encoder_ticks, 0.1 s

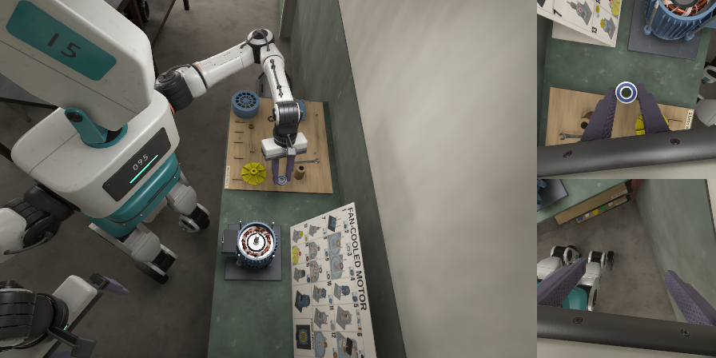R joints -4 122 36 116 -47 99 -139, 309 -315 357, 0 0 -100, 0 -100 0, 128. L joints 110 68 -99 118 99 -80 7, 436 263 199, 19 -16 -97, -67 -74 -1, 34. Torso joints 375. Base. Camera 556 -174 1019, -17 44 -88, 85 51 9
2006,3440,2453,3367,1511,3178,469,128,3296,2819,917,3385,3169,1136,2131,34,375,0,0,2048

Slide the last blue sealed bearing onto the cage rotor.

2007,3439,2453,3366,1512,3179,468,128,3309,2723,921,3356,3205,1152,2109,28,375,0,0,2048
